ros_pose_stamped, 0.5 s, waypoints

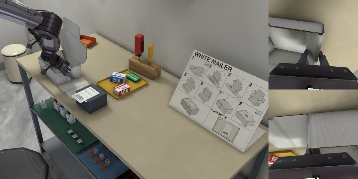R 482 -112 23, 50 -1 -87, 1 100 0, 2. L 482 101 52, 30 -13 -95, 1 99 -13, 37. Base. Camera -86 -1375 886, 52 63 -58, 78 -63 1
right_pose: {position: {x: 0.4821, y: -0.1118, z: 0.0233}, orientation: {x: 0.006, y: 0.966, z: -0.003, w: 0.259}}
right_gripper: {position: 0.0025}
left_pose: {position: {x: 0.4820, y: 0.1006, z: 0.0520}, orientation: {x: -0.006, y: 0.987, z: -0.067, w: 0.149}}
left_gripper: {position: 0.0371}
base: {forward: 0.0000, left: 0.0000, turn_left: 0.000}

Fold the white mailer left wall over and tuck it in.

right_pose: {position: {x: 0.4821, y: -0.1118, z: 0.0213}, orientation: {x: 0.003, y: 0.966, z: -0.003, w: 0.258}}
right_gripper: {position: 0.0000}
left_pose: {position: {x: 0.4892, y: 0.1127, z: 0.0400}, orientation: {x: 0.003, y: 0.976, z: 0.000, w: 0.218}}
left_gripper: {position: 0.0074}
base: {forward: -0.0005, left: -0.0002, turn_left: 0.000}
